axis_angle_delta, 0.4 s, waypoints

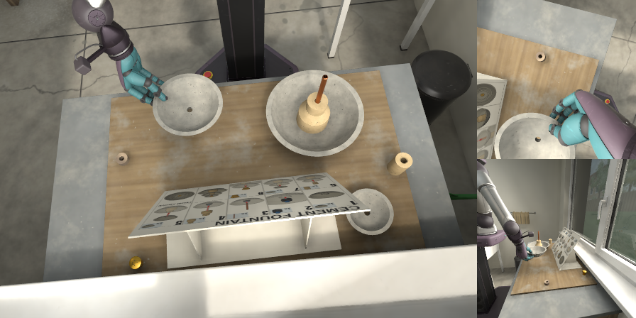R 446 -195 146, 36 74 -56, -7 -58 -81, 5, tips 15 38 124, 23 58 125, 2 58 126, -13 52 121, -27 54 110. Base. Camera 876 31 871, -34 -5 -94, 2 100 -6

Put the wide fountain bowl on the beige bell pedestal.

position: 1.2 9.0 6.0; rotation: 0.04 -0.02 1.00 14.3; gripper: 0.0; thumb: 0.3 3.1 -1.6; index: -0.3 -1.7 -0.7; middle: 0.2 -1.3 -0.6; ring: 0.0 -0.3 -0.1; little: -0.1 0.0 0.0
base: 0.0 0.0 0.0
